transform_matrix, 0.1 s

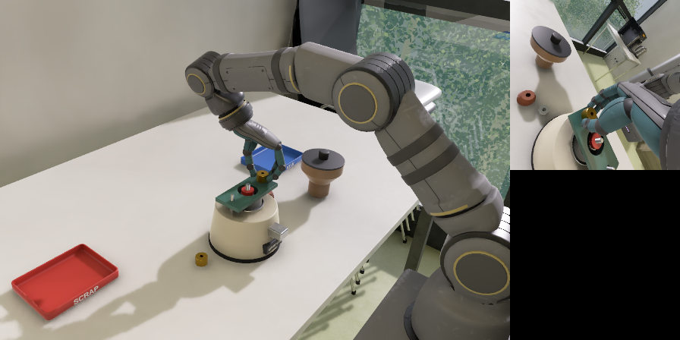R 471 -53 875, -1 1 -100, -90 -45 0, 19, tips 14 24 104, 20 55 105, 5 56 106. Base. Camera 27 594 1334, 50 -71 -50, -79 -61 6
matrix: 0.445 -0.895 -0.007 0.471 -0.895 -0.446 0.009 -0.053 -0.011 0.002 -1.000 0.875; gripper: 0.019; thumb: 0.014 0.024 0.104; index: 0.020 0.055 0.105; middle: 0.005 0.056 0.106
base: 0.000 0.000 0.000

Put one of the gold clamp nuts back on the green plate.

matrix: 0.716 -0.698 -0.003 0.470 -0.698 -0.716 0.000 -0.053 -0.002 0.002 -1.000 0.874; gripper: 0.024; thumb: 0.013 0.020 0.104; index: 0.020 0.059 0.105; middle: 0.005 0.060 0.106
